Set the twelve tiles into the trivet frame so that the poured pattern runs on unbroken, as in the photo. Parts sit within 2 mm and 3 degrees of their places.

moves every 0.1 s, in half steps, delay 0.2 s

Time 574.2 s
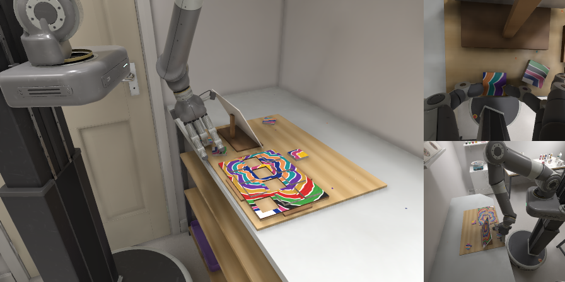C529 R485620476528596504533495406040t500467658i530622660m500530661r470625657e491461451

R501478496i500499501m500496499r500495504
R507476478498500500500r500494504
R517480454
R537482427498500500500i500501499r500495504
R550484403r500496503
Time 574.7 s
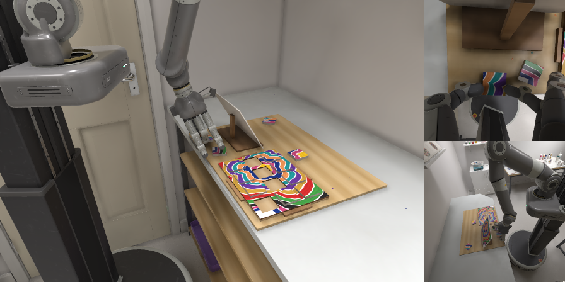C529 R486616473528596504534494406039t500467658i530616664m500530660r470615664e489455447

R556486395498498500500
R562488395496498501500i500499501
R567490400i500497502
R570492404496502501500i500498501
R575496405
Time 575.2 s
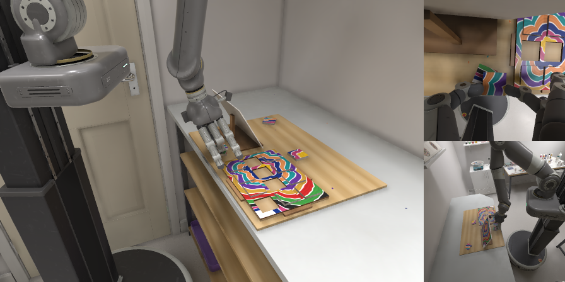C529 R501612446527596502535492407039t500467658i530616664m500530660r470611668e488448424

R580500409496500501500i500498501
R581506411i500496502
R582508417496500501500
R574510425496500501500
R561510441
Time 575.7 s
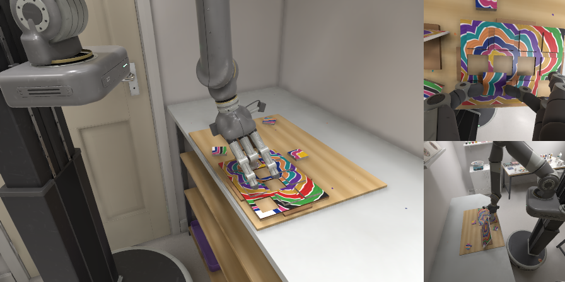C529 R523613421526597499534490407039t500467658i530611667m500530660r470611668e488449413

R540508461498500500500
R522506480
R507508494
R502508500
R500504500
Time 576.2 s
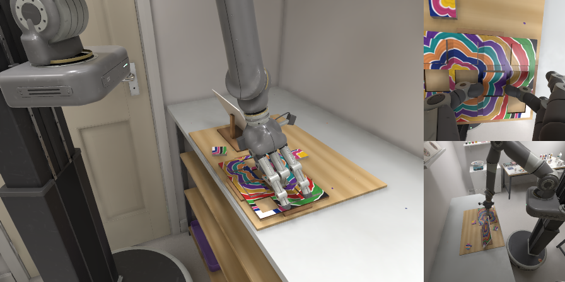C529 R535615409524597498535489407039t500467658i530610668m500530660r470611668e490453410

hold
R498500500
hold
R500502500
R498508499502498501500m500497499
R498512499504496501500i500501500
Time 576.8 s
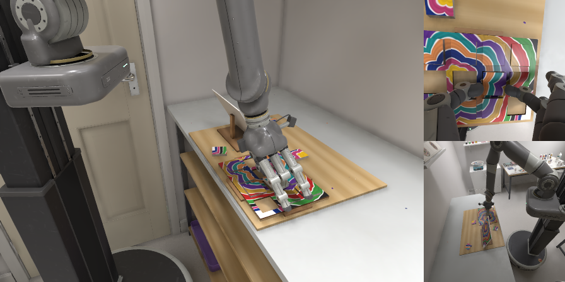C529 R535616409525597498535489407039t500467658i530610668m500530660r470611668e491454410

R498510500504498501500i500502499r500501499
R501504504504500499500i500502499r500502499
R499506504505500497500i500502499r500502498
R500506500511500493500t500502499m500498499r500501499
Rt500501500i500499500m500499500r500499500
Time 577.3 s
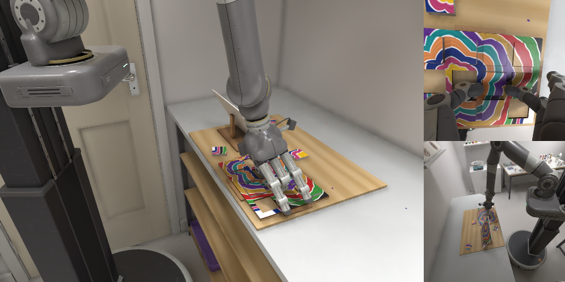C529 R535618410525597501536492407039t500468658i530612667m500530660r470612667e491456403

R500500498t500498501i500498501m500500499r500498501
Rt500497500m500502500
Rr500498502
hold
hold
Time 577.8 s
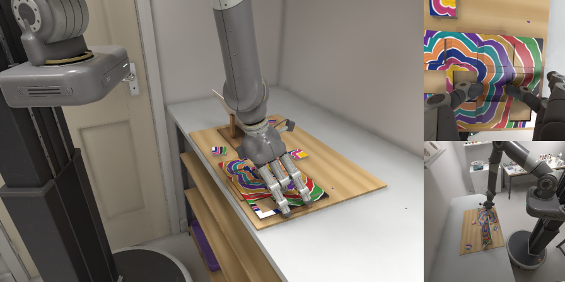C529 R535619410527596505536494407042t500467658i530611667m500531660r470613666e490457397

Rr500497502
hold
R500500500502500500500r500496503
Rr500496503
R500502500r500495503
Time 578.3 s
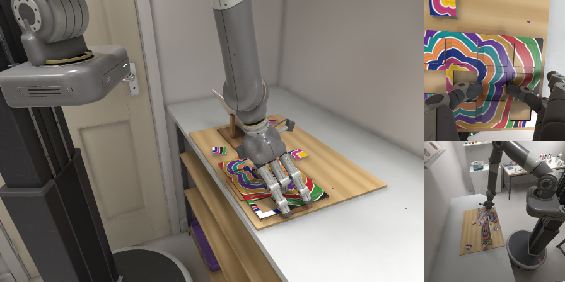C529 R535619409527596505536494407044t500465658i530611667m500532660r470613666e490457397

R500500500r500496502
R500492500r500496503
R499486502502498501500t500498500m500503500r500496503
R491484504499486502500
R481484507497468505500i500506496m500502500r500507495
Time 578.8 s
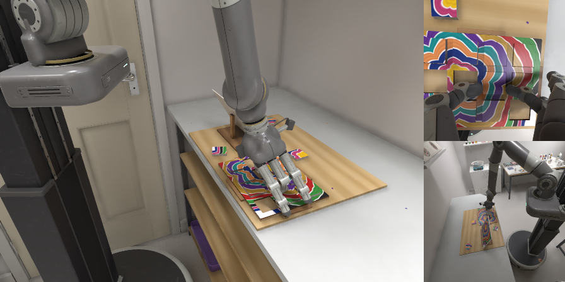C529 R535617409527596505537495407045t500465658i530611667m500533660r470610669e489456397

R469488514494444510500i500510493r500512491
R457490517491426513500i500510492r500513490
R452492521490416509500i500507494r500509493
R448494522489410507500i500505496r500505495
R448494522489408505500
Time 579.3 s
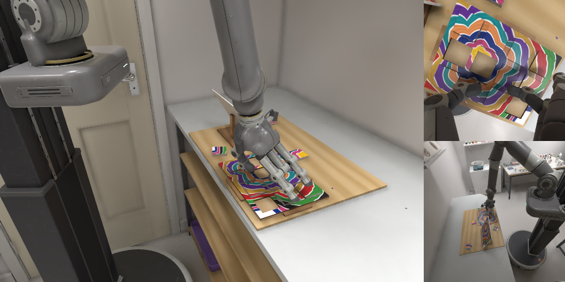C529 R525614414515598511581494442048t500464658i530621660m500535660r470622660e486451399

R448494524490408502500r500501499
R449496525490408501500r500503497
R449498525492410500500r500503497
R452500529493412498500r500505496
R454500530493412496500
